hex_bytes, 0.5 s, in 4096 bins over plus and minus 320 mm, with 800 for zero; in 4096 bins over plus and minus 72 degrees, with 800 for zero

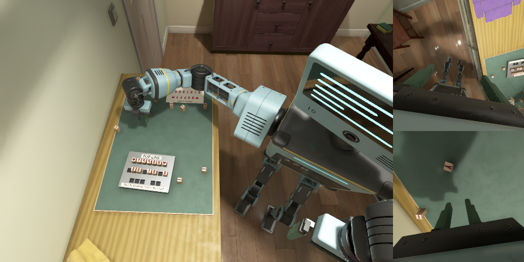R -261 863 619, 0 100 -2, 99 0 -14, 31. L 251 503 35, 0 100 0, -84 0 53, 110. Base. Camera 949, 0 84 54, 100 0 0

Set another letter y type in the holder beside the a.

9D57CF8598097FAB20B73800800800800800800000800800800
